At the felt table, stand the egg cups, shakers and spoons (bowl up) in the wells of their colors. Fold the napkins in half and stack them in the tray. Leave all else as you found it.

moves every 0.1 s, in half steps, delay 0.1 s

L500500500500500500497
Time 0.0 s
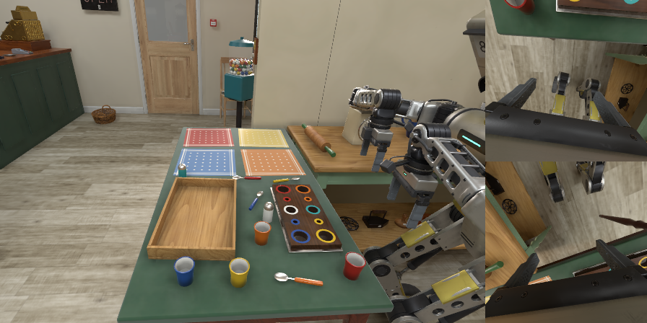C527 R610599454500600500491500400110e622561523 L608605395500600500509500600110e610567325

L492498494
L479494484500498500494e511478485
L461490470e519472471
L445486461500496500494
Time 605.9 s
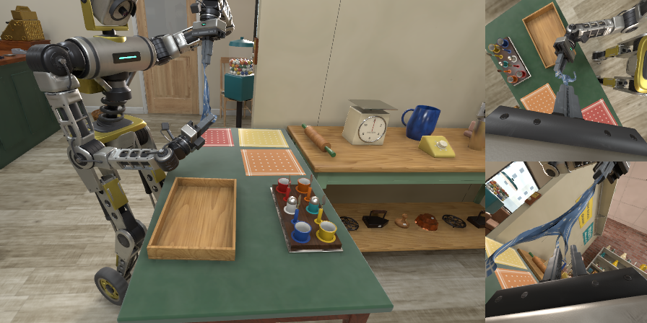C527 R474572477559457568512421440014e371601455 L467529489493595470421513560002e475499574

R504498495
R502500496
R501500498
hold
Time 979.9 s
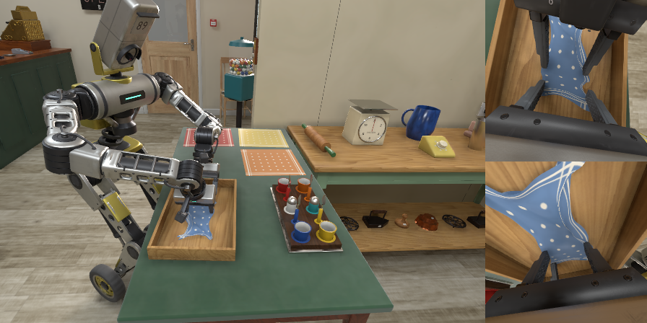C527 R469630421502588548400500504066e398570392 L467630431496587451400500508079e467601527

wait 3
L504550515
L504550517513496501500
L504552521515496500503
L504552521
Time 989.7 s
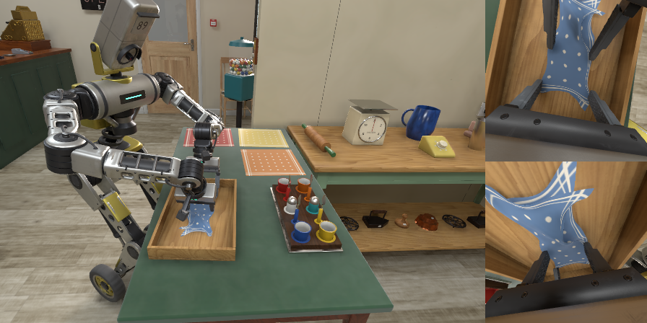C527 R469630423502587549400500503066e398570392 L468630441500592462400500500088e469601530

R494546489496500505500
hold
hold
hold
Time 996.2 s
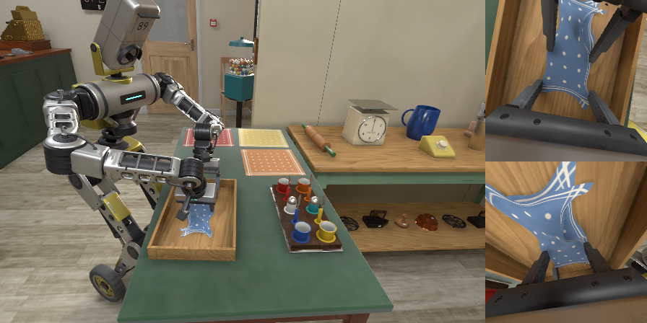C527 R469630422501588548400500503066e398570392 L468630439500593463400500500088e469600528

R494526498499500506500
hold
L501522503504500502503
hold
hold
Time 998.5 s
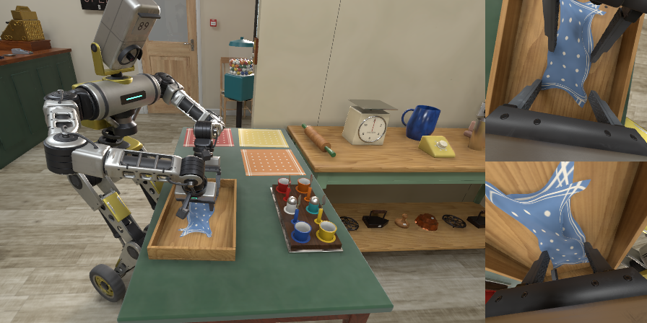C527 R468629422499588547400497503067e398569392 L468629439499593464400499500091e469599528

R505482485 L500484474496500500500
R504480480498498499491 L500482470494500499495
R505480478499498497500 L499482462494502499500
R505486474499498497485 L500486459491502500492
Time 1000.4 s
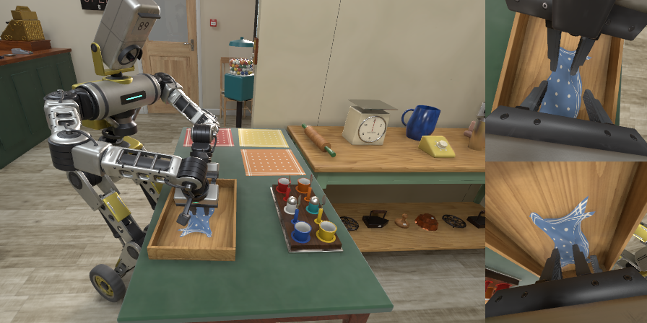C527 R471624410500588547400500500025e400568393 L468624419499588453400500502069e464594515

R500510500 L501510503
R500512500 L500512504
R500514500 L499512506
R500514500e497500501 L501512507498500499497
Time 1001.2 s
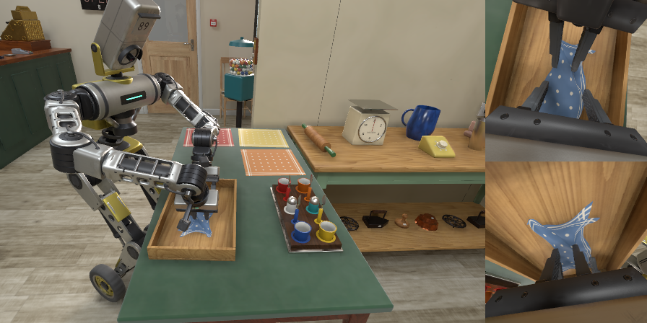C527 R471628410500588547400500500025e400569394 L469628421499588453400500502066e465597517

R500508500 L500508500
R500506500 L500506500
hold
hold
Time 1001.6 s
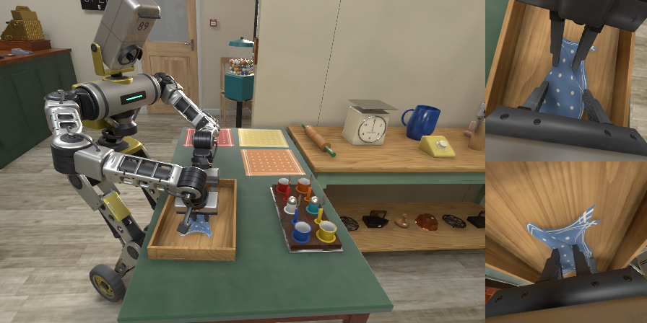C527 R471630410500588547400500500025e400570394 L469630421499588453400501502066e464598518

R500502500
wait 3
R500506500 L500508500
R500510500 L500512500
R500512500 L500514500502500501500
R500514500 L500516500
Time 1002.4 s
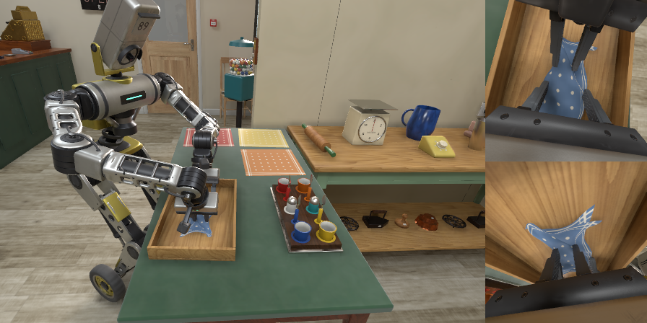C527 R471630410501588547400501500025e401570394 L469630422499588452400500502066e464598518

R500516500 L500518500
hold
R500518500501500503500
R500518500500500504500 L500518500504500502500
hold
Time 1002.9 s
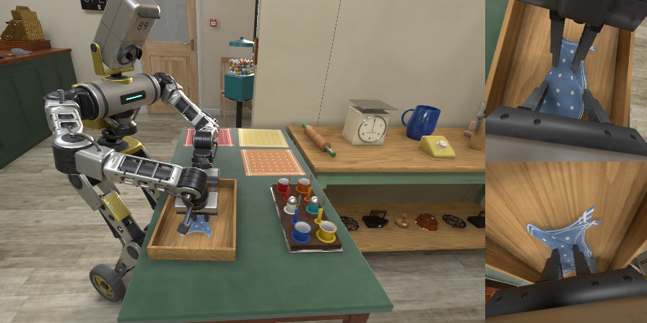C527 R471630410500588548400500500025e401571394 L469630422499588452400500502066e464598518

hold
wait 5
R500520500 L500520500502500501500
hold
R500522500 L500522500
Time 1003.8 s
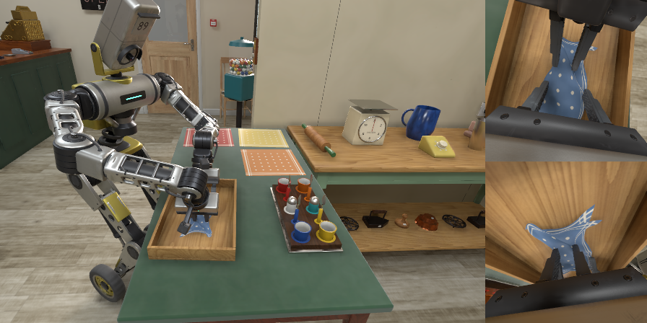C527 R471630410500588547400500500025e401571395 L469630421499588452400500502066e464598518

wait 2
L500524500
R500524500498500504505
L500524500504502500500
R498524499499500502507
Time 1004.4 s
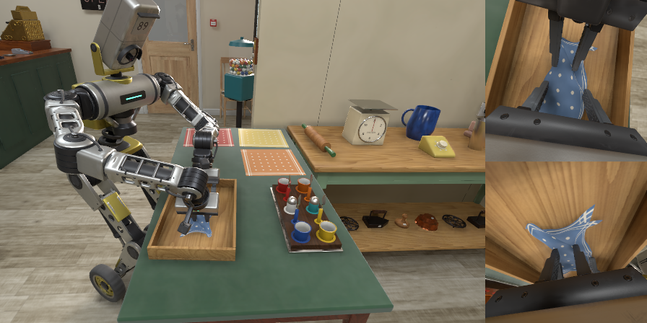C527 R472630410499588547400499500029e402571395 L469630421499587451400500502066e464599518

L500524500503500499500
R498524499498500504503
R496524498 L499524502504500500500
hold
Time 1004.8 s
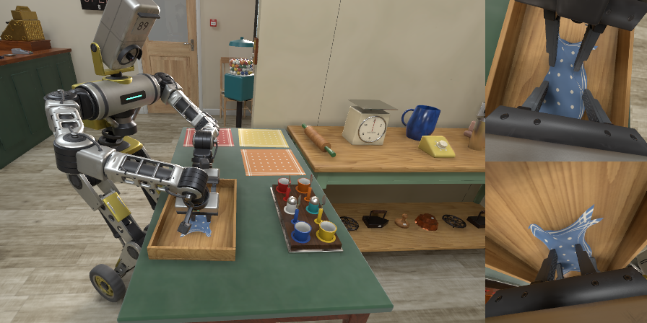C527 R472630410500588547400500500036e402571395 L469630421499587451400500503066e464599518

hold
hold
R496524498500498504504
hold
R496524498498500504504
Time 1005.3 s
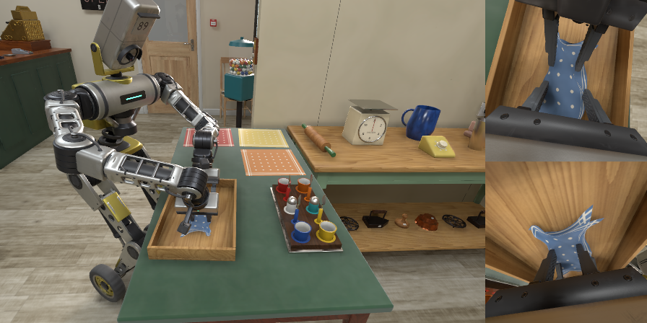C527 R471630410500588547400500500039e402571395 L469630421499587451400500503066e464599518

hold
R497524497498500504504
hold
hold
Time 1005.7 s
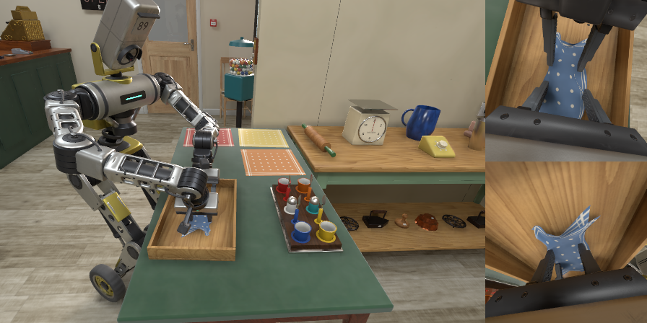C527 R471630410499588548400500499046e401571394 L469630421499587451400500503066e464599518

hold
hold
R497524497498500504504
hold
R497524497499500502504
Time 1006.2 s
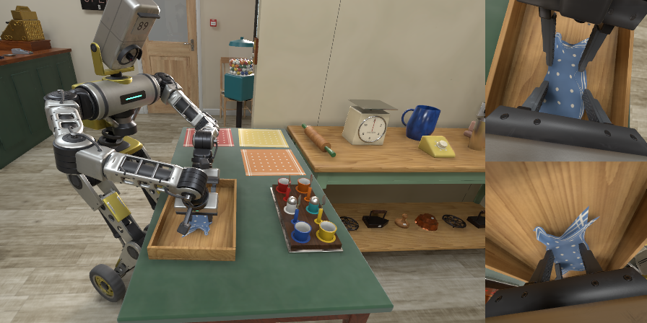C527 R471630410499588548400500499049e401571394 L469630421499587451400500503066e464599518

hold
R497524497498500504504
hold
R495524496
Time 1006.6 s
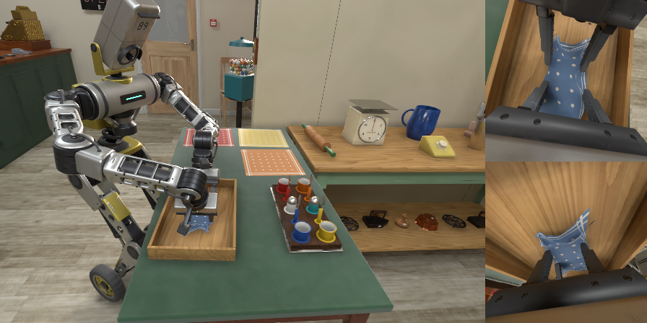C527 R471630410499588548400500499055e401571394 L469630421499587451400500503066e464599518

hold
hold
hold
hold
hold
hold
hold
hold
hold
R497524497
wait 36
R497524497498500504497
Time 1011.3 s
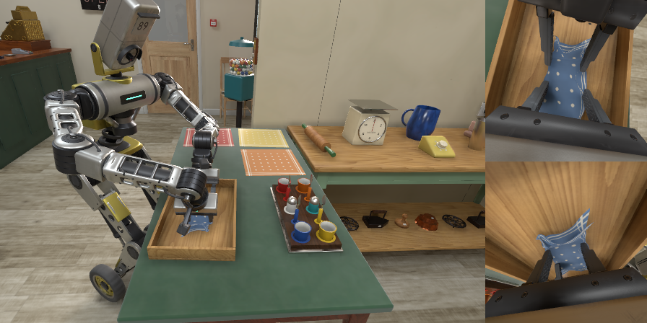C527 R471630410499588548400500499055e401571394 L468630421499587451400500503066e464599518

R496522498 L502522501
L501522503506500502500
R497520501 L501520503
hold
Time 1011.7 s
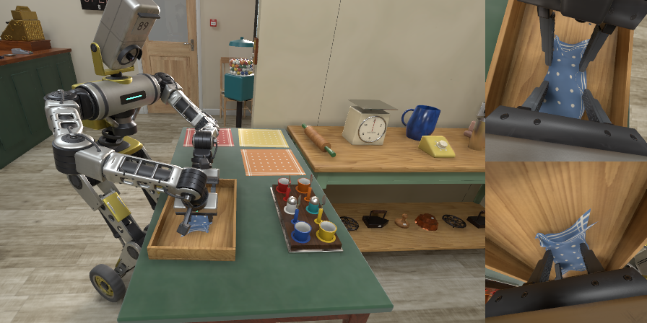C527 R471630410499588548400500499052e401571394 L468630421498587451400500503066e464599518

hold
L502518501
R497512501 L502512501
R497506501 L502504501
R497498501 L502498501502500501500
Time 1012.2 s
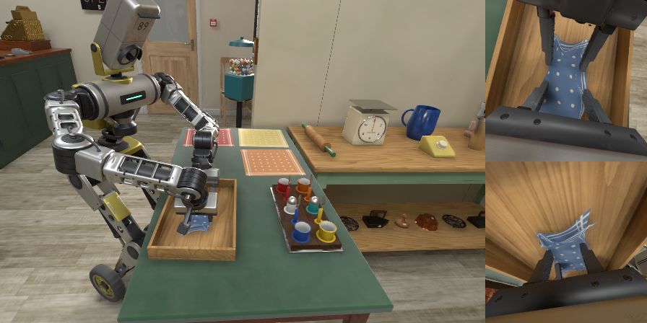C527 R471630410499588547400499499052e401571394 L468630421498588452400500503066e464598518

R497492501 L502490501
R500486500 L500484500
R500484500 L500482500
R500490500
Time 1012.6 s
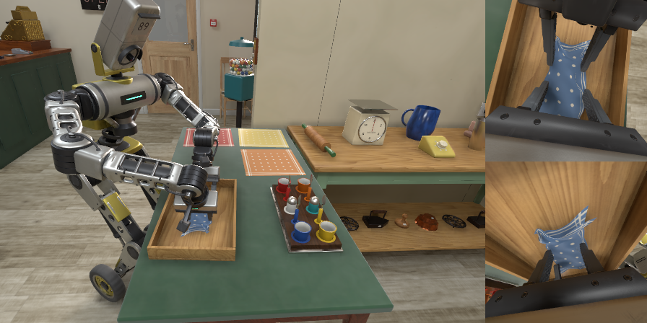C527 R470628410498588547400498499052e401570394 L469628422498588453400499503066e465597517

hold
hold
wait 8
R500496496498500499500
R500492489 L500500500503500499500
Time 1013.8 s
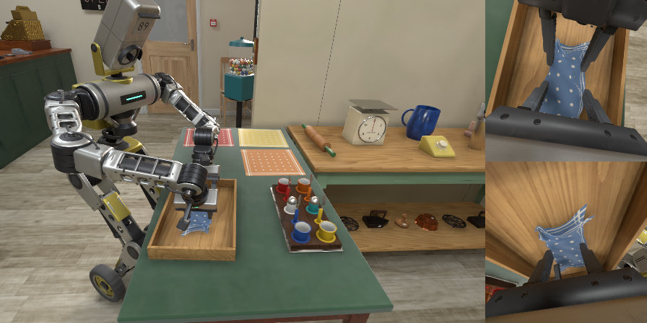C527 R470627410498588547400498499052e401569394 L469627421498588453400499503066e465597517

R499488482498500499500
R497486477496500498503 L500498500503500499500
R497488472496500500500 L500500500
R498492471496500500504
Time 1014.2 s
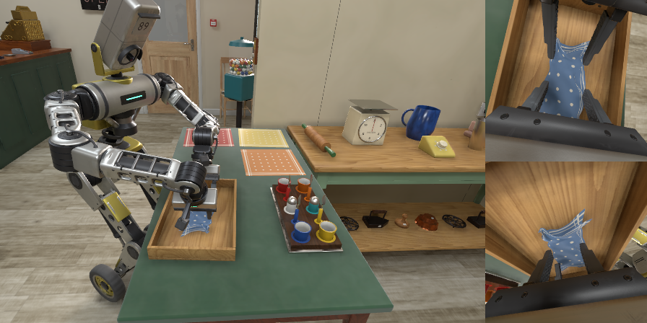C527 R470625407499589546400499499054e400568393 L469627421499589454400500503066e465596517

R500502470494500498500 L500506500
R498510471494500498500 L500508500
R497518481 L500510500
R500520491 L502508501
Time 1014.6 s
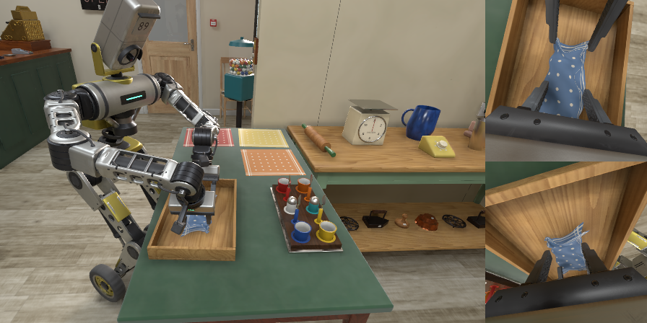C527 R470624400500591542400500499058e400568393 L469627421499589454400500503066e464596516

R501516498 L502506501
R500512500 L500504500
R500508500
L500502500
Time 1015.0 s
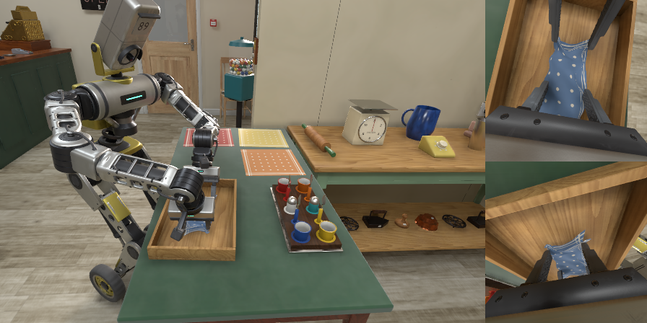C527 R470628399499591542400500499058e401569394 L469629421499589454400500503066e464597517

hold
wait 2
R500502500500502500500 L500502500
R500506500 L500504500502500501500
R500508500500502500500 L500506500
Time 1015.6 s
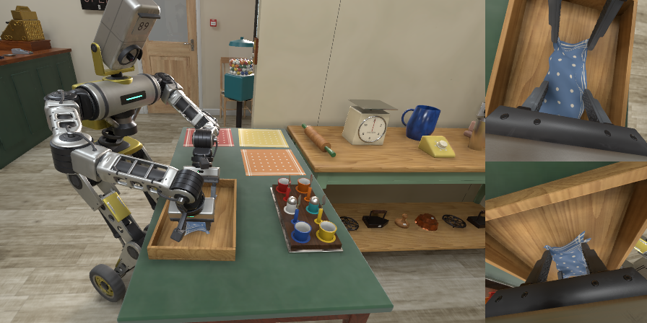C527 R470628399500591542400500499058e400570394 L469629421499589454400500503066e464597517

R500508500500504500500e496496498 L500506500
R499508502
L499504502
hold
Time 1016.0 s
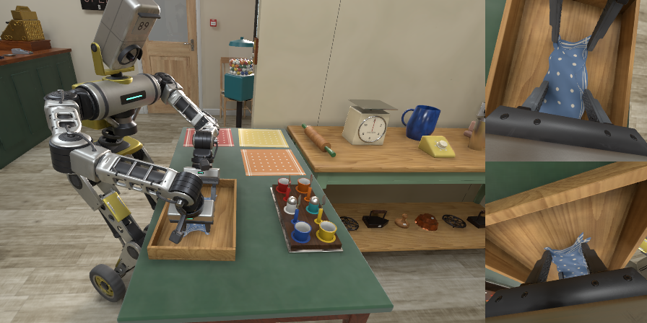C527 R470630399501591542400500501058e400569393 L469630421498589455400500503066e464597516

hold
R500504500
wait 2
R500508500 L500508500
R500512500 L500514500
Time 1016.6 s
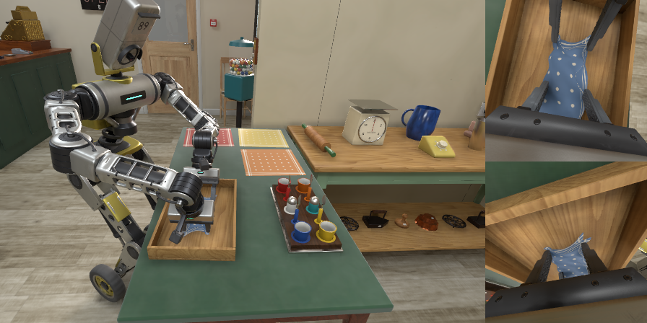C527 R470630399501591542400500501058e400569393 L469630422499589455400500503066e464597517

R500518500 L500520500
R500524500 L500524500
R500528500 L500528500
R500530500 L500532500
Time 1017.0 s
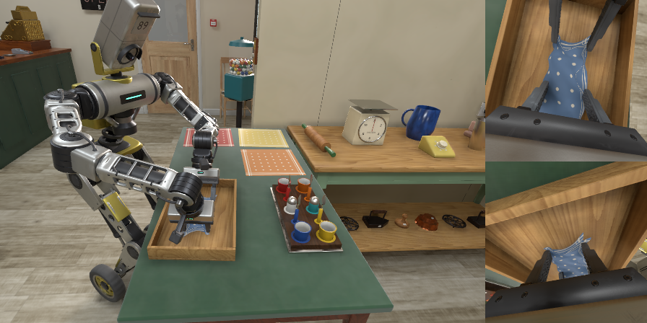C527 R470630399501591542400500501058e401570394 L469630422499589454400500503066e464598517

R500532500499500502500
R500534500500500504500 L500534500
hold
L500536500
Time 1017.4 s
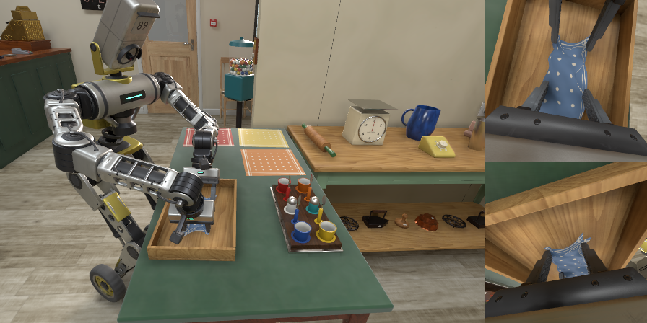C527 R470630399500591542400500501057e401570394 L469630422499588453400500503066e464598517

hold
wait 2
R498534499498500506503
R499536497
R498538495498500506503 L502538501
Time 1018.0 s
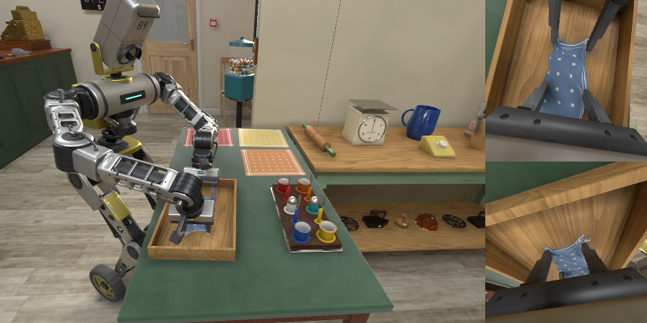C527 R470630399500591542400500501060e401570394 L469630421499588453400500503066e464598517

R498538490496500505500 L502540501
R495538487493500506503
R494540484493500506500
R494540484 L501542503
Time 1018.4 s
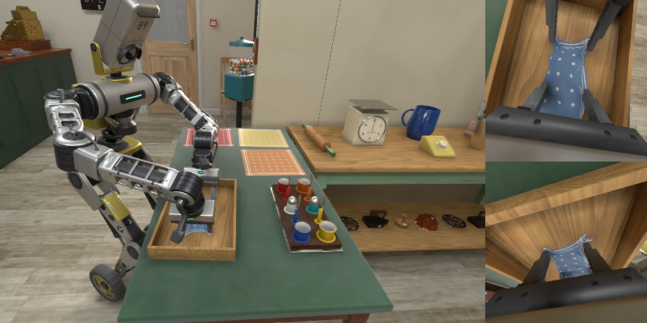C527 R470630399501591541400500501064e402570395 L469630421499588452400500503066e464598517

R494540484495500507500
L501542503
hold
hold
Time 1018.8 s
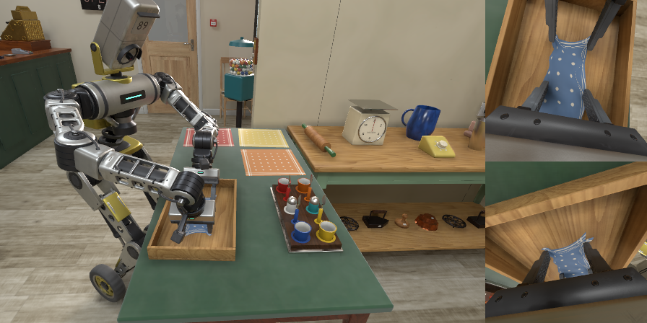C527 R470630398500592540400500500065e402570395 L469630421499588452400500503066e464598517

hold
R493542486495502507503
R492542483493502506500
R491542481493500506504
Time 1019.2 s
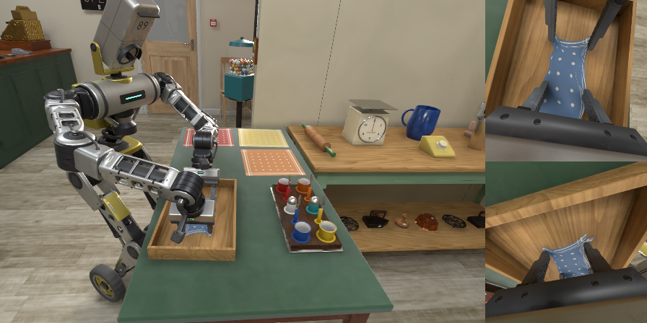C527 R470630398500592540400500500067e402570395 L469630421499588452400500503066e464598517

R492540479493500506500 L501544503
R492540479491500505503
R492540477
R492542479493502506500
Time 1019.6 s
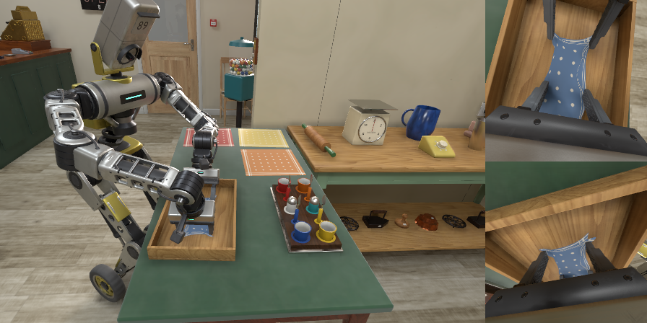C527 R470630397500593537400500500073e402569395 L469630421499588452400500503066e464598517

R491542481493502506500
hold
L502544505
hold
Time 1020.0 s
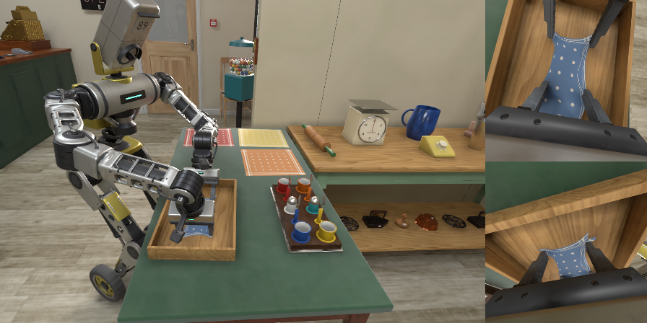C527 R470630396500593536400500500073e402569395 L468630421499587451400500503066e464598517

hold
hold
hold
hold
hold
hold
hold
hold
hold
hold
hold
hold
hold
hold
hold
hold
hold
R493540486
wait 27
R493540491
R493538495
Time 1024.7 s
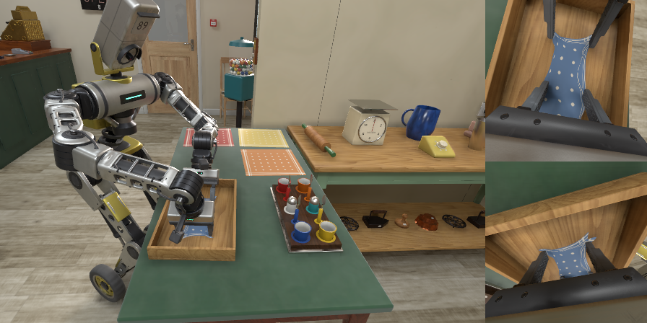C527 R470630396500593536400500500073e402569394 L468630420499587451400500503066e463598517

R493538497
R494538499 L504542511
R494538504
R493538506
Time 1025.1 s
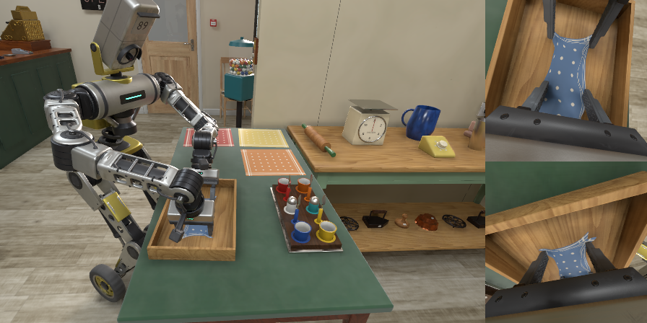C527 R470630396500594534400500500073e401569394 L468630420499587451400500503066e464598517

hold
R494538504
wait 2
L505534509
L504528506
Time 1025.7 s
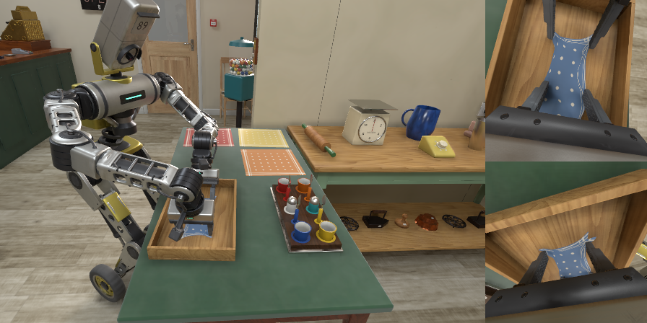C527 R470630396500594534400500501073e401569394 L468630421499587451400500503066e464598517

L504522506
L504514506
L505508504
L504502502
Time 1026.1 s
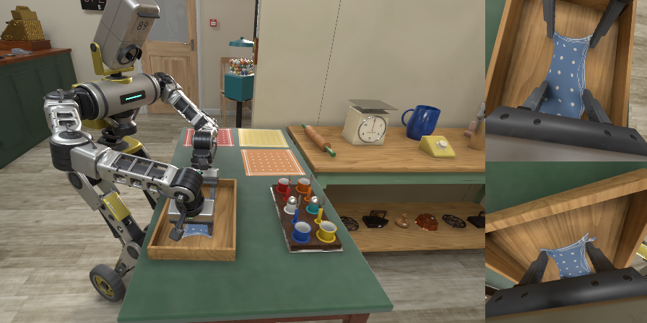C527 R470630396500594534400500501073e400569394 L468630421499588453400500503066e464598517

hold
hold
hold
hold
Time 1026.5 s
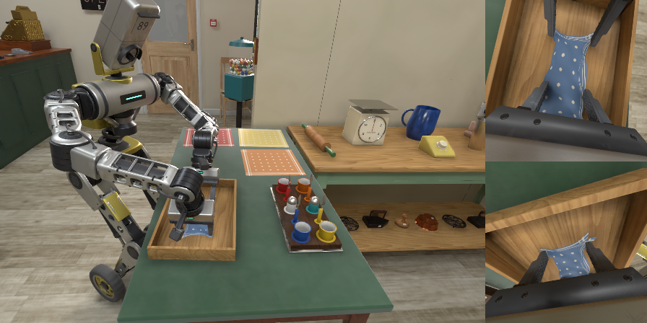C527 R470630396500594534400500501073e400569394 L468630422499589455400500503066e464597516

hold
L504506495
hold
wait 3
L503498503
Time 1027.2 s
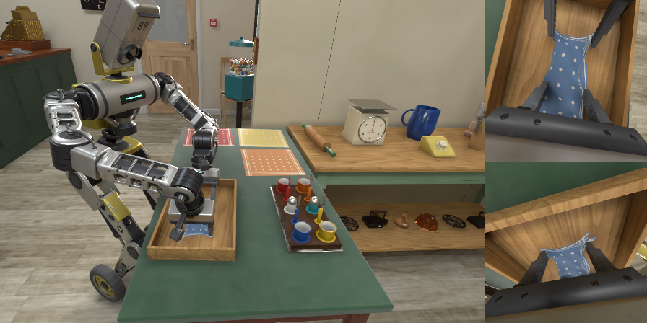C527 R470630396500594534400500501073e401569394 L469630421499589455400500503066e464597516

L502492510503500499500
L501484513503502499500
L501480518502504501503
L500478524504504502500
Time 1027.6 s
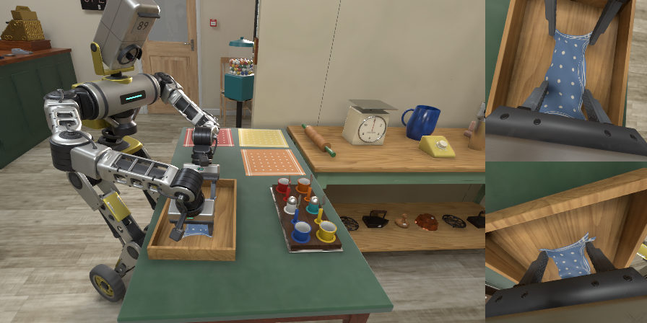C527 R470630396500594534400500501073e401569394 L468627424499590456400501504067e465597517

L501482529504504500505
L499490532504504500500
L498498534504504502504
L500504530504504502500
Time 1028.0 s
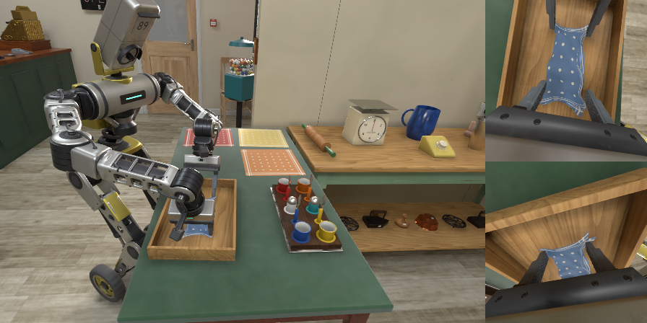C527 R470630396500594534400500501073e401569394 L468623431498591458400501507078e468596521

L500506524
L500506520503502499500
L501506513
L502504505502502501500
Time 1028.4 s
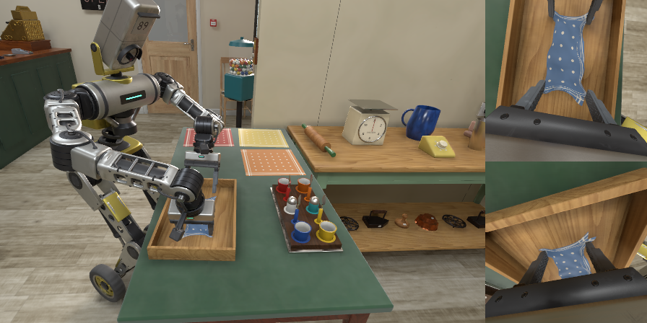C527 R470630396500594534400500501073e401569394 L468623436497591459400501508078e469598526

L503504499502500501503
L503504497502500501500
hold
hold
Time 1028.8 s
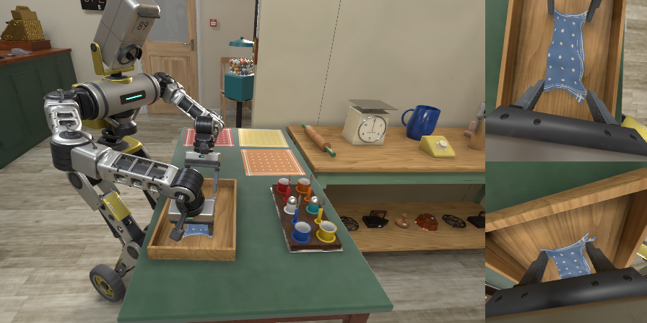C527 R470630396500594534400500501073e401569394 L468623437497592460400501509081e469598527

L501502498
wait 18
L502508496502498501500
L502512496502496501500
L502518496502494501500
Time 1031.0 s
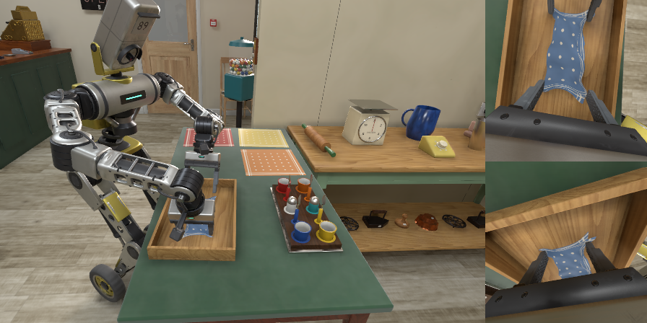C527 R470630396500594534400500501073e401569394 L468624437497592460400500508081e469598526

L503520497502492501500
L503522497504492502500
L502522496504494502500
L502520496502496501500
